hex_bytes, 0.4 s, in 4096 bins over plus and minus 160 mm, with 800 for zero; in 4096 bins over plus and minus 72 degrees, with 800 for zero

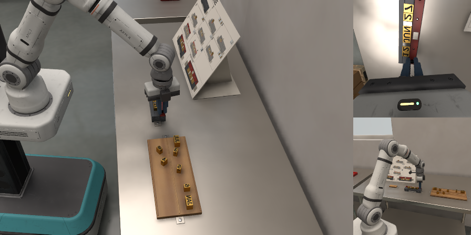R -26 910 973, 0 100 0, 94 0 34, 9. Base. Camera 955, 2 70 72, 100 -3 0

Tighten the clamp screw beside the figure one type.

8037FA8028068069F6C8B800800800
